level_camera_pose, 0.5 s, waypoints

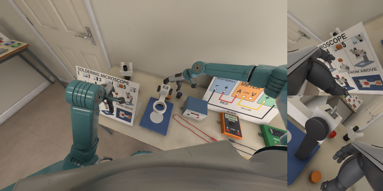R 193 525 430, 0 100 0, -91 1 42, 67, tips 16 6 124, 22 88 126, 4 88 125. L -154 403 255, 0 100 0, 16 0 -99, 96, tips 15 12 123, 21 -106 124, 4 -106 125. Base. Camera 646, 0 82 57, 100 0 0
R548631358500600500409501542067t500500500i500500500m500500500 L462601314500600500516500401096t500500500i500500500m500500500 B500500500

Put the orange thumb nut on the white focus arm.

R548647357500600500423500564068
